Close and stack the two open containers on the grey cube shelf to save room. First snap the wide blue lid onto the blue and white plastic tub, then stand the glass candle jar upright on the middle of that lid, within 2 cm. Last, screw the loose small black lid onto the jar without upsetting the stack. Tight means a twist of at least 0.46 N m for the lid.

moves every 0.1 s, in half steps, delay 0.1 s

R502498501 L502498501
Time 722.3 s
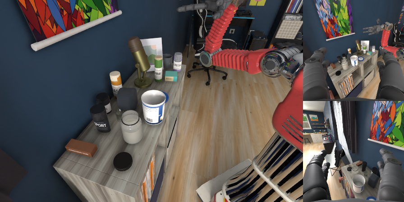C539 R538523400424507435435498576126t518426647i518574647m482574647r482426647e584596467 L566524285448507585585514550126t518574647i518426647m482426647r482574647e620595217

R499500502501504498500t500501500i500499500m500499500r500501500
R492504506501508492500
R484510509503516486500
R476516515504524480500
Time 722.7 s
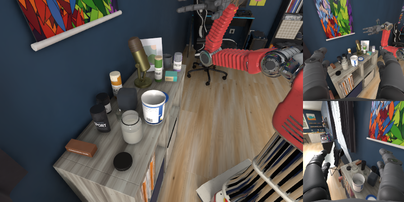C539 R536525401421512440439501579126t518427647i518573647m482573647r482427647e584594468 L566524285448507585585514550126t518574647i518426647m482426647r482574647e620596217

R473524518506528477500
R470528520506528475500
R468536521506528475500
R465540522506528475500
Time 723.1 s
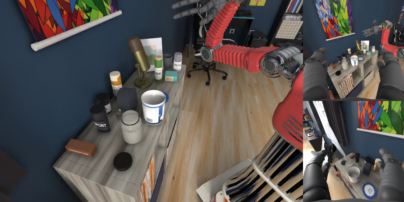C539 R530530405415526454454505589126t518427647i518573647m482573647r482427647e584589469 L566524285448507585585514550126t518574647i518426647m482426647r482574647e620596217

R465546522505528474500
R463554523505530474500
R463560523506530477500
R462570525506530475500
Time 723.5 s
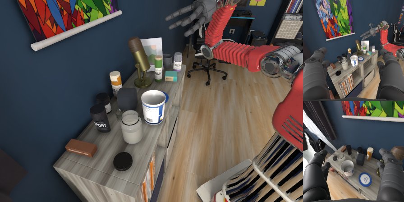C539 R522542410414543473474509596126t518427647i518573647m482573647r482427647e584585470 L566524285448507585585514550126t518574647i518426647m482426647r482574647e620596217

R462578525506528477500
R462586525506526477500
R463594523506526477500
R466596520505524479500e515510505
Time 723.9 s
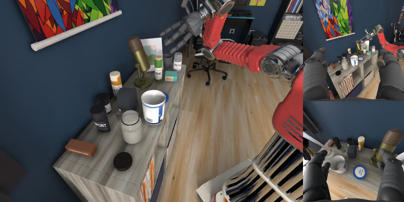C539 R513562416420560494497507600126t518427647i518573647m482573647r482427647e586586470 L566524285448507585585514550126t518574647i518426647m482426647r482574647e620596217

R471596516504522482500
R476598515503520484500
R477600511503516486500
R480600508503514486500
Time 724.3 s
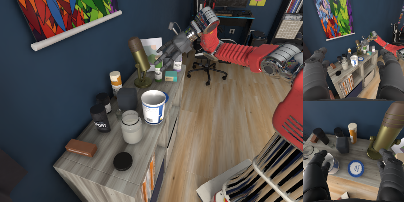C539 R508583420428569506512504599126t518427647i518573647m482573647r482427647e589589471 L566524285448507585585514550126t518574647i518426647m482426647r482574647e621596217

R485604506502514488500
R491604503503512491500
R494606500503508492500
R497604497502506494500e520510504
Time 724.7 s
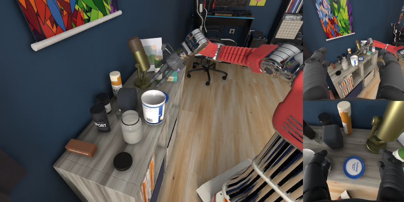C539 R505602421433573513520501598126t518427647i518573647m482573647r482427647e591592471 L566524285448507585585514550126t518574647i518426647m482426647r482574647e621596217

R500590494499506496500
R502572494
R502548494
R503534497
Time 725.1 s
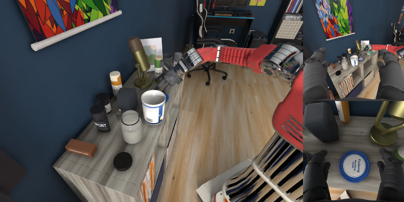C539 R505620419436575515523500597126t518427647i518573647m482573647r482427647e594593472 L566524285448507585585514550126t518574647i518426647m482426647r482574647e620596217

R503518497
R503506499501500498500
hold
R500496500500500500500
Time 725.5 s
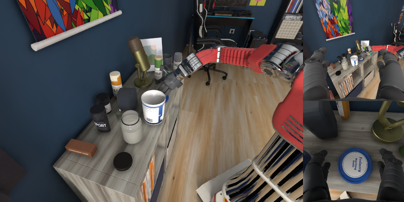C539 R505624419436576515523500597126t518427647i518573647m482573647r482427647e595594472 L566524285448507585585514550126t518574647i518426647m482426647r482574647e620596217

R502496501
R501498503
R501500504
R498504506
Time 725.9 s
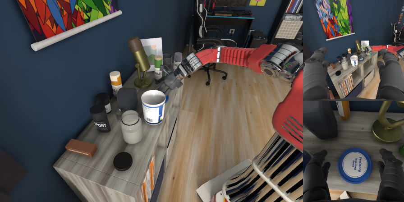C539 R505624419436575515523500597126t518427647i518573647m482573647r482427647e595594472 L566524285448507585585514550126t518574647i518426647m482426647r482574647e620596217

R498504506
R498506506
R501508504
R502510501
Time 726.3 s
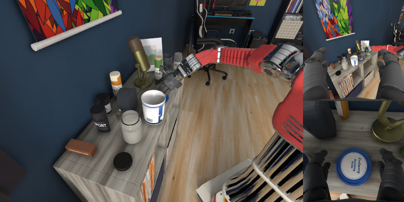C539 R505625420436575515523500597126t518427647i518573647m482573647r482427647e596595472 L566524285448507585585514550126t518574647i518426647m482426647r482574647e620596217

R502510501
R500510500
R502510501
R502508501
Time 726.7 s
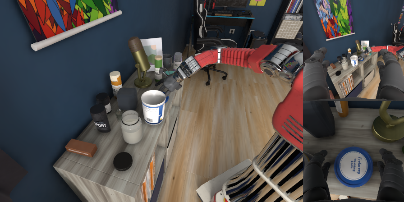C539 R505628420436575515523500597126t518427647i518573647m482573647r482427647e596596472 L566524285448507585585514550126t518574647i518426647m482426647r482574647e620596217

R502510501
R502498501
Rr500499500
hold
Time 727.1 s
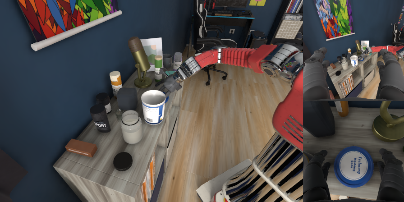C539 R505628420436575515523500597126t518427647i518573647m482573647r482427647e596596472 L566524285448507585585514550126t518574647i518426647m482426647r482574647e620596217

hold
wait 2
Rt500503500i500497500m500497500r500503500
Rt500507500i500494500m500493500r500506500
Rt500509500i500491500m500490500r500510500
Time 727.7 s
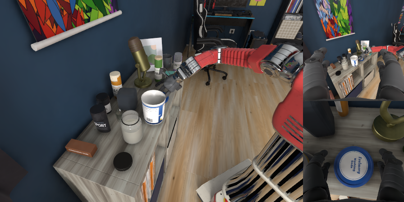C539 R505628420436575515523500597126t518429647i518571647m482572646r482427647e596596472 L566524285448507585585514550126t518574647i518426647m482426647r482574647e620596217

R500500500t500510500i500490500m500488500r500512500
Rt500508499i500489499m500487500r500512500
Rt500507499i500491499m500488500r500512500
Rt500505500i500496500m500493501r500506501
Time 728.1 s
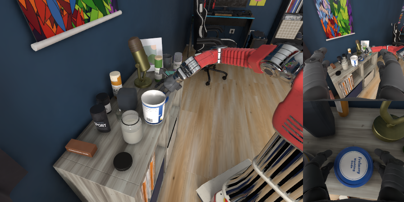C539 R505628420436575515523500597101t518441647i518558647m482562646r482438646e596596472 L566524285448507585585514550126t518574647i518426647m482426647r482574647e620596217

Rt500502501m500496501r500503501
R501500503t500499502i500490501m500485502r500514502
Rt500509502i500474499m500470501r500529501
Rt500521501i500460495m500455497r500545498
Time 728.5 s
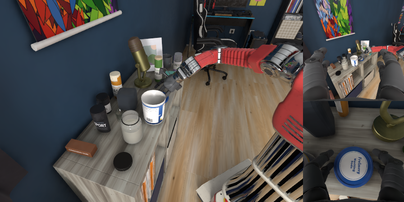C539 R505628420436575515523500597093t518443648i518552647m482561646r482438646e596596472 L566524285448507585585514550126t518574647i518426647m482426647r482574647e620596217

Rt500522500i500466495m500454497r500546497
Rt500510500i500486498m500461499r500539499
Rt500485498i500532503m500494501r500507501
R500500500m500492501r500509501
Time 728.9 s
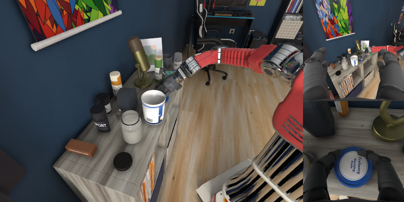C539 R505628420436575515523500597047t518460648i518523645m482560646r482439646e596596472 L566524285448507585585514550126t518574647i518426647m482426647r482574647e620596217

R500490500m500491501r500510501
R502478501m500489501r500512501
R502458501499498502500m500488501r500514501
R502440501500496500500m500486501r500515501
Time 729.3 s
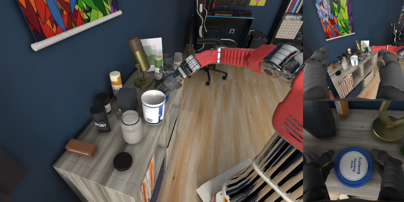C539 R505626420436575515523500597091t518446647i518553647m482561646r482439646e596596472 L566524285448507585585514550126t518574647i518426647m482426647r482574647e620596217

R500420500500494500500m500485501r500516501
R500404500500494500500m500483501r500517501
R502396494500494500500m500482501r500518500
R504398487500492500500m500480501r500519500
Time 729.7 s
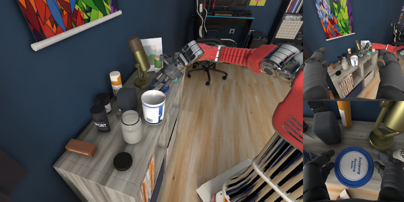C539 R505609420435575512519500598092t518446647i518553647m482561645r482440646e593594471 L566524285448507585585514550126t518574647i518426647m482426647r482574647e620596217

R508408465500488500500m500479502r500520501
R513426443500486500500m500478501r500521501
R516452421502484501500m500477501r500523501
R518474409500482500500m500475501r500524501
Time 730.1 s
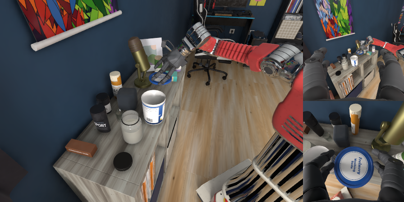C539 R507592409434575506509500600092t518446647i518553647m482561645r482440645e583580470 L566524285448507585585514550126t518574647i518426647m482426647r482574647e620596217

R521488401500480500500m500474501r500525501
R520494403500482500500m500473501r500526501
R517498417498484499500m500472501r500527501
R514498433498486499500m500470501r500528501
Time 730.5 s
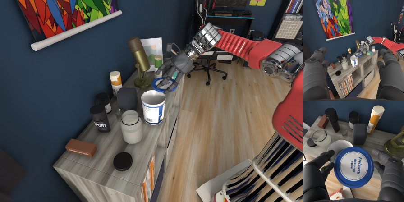C539 R510591389434575499497499600092t518446647i518553647m482560645r482440645e575563466 L566524285448507585585514550126t518574647i518426647m482426647r482574647e620596217

R511498455m500469500r500530501
R508498469500494500500m500468500r500531501
R505498485m500467500r500532501
Rm500466500r500533501
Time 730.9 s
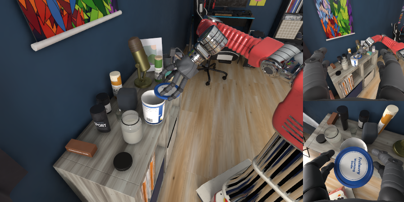C539 R512591382434575496493499600092t518446647i518553647m482560645r482440645e572556464 L566524285448507585585514550126t518574647i518426647m482426647r482574647e620596217

Rm500465500r500535501
R500496500m500464499r500536500
R498496499m500463499r500537500
R487498500m500462499r500538499
